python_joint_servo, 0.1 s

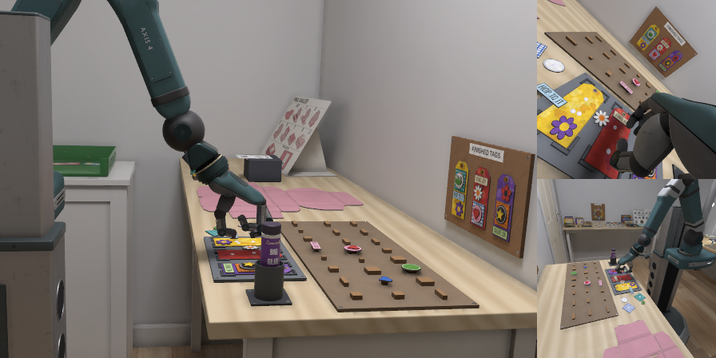R joints 94 22 136 -15 0, 43 -443 30, 0 0 -100, -7 -100 0, 12, tips 18 28 106, 17 66 108, 6 44 75. Torso joints 595. Base. Camera -1060 -302 343, 97 -16 -17, -16 -99 4
arm.servo_j([1.641, 0.384, 2.375, -0.266, -0.006])
arm.gripper.move(0.012)
arm.move_thumb(0.018, 0.028, 0.106)
arm.move_index(0.017, 0.066, 0.108)
arm.move_middle(0.006, 0.044, 0.075)
torso.move(0.595)
base.move(0.000, 0.000, 0.000)

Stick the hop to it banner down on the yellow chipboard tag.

arm.servo_j([1.645, 0.384, 2.374, -0.266, -0.008])
arm.move_thumb(0.018, 0.027, 0.106)
arm.move_index(0.017, 0.067, 0.108)
arm.move_middle(0.006, 0.043, 0.075)
base.move(0.053, 0.000, -0.001)
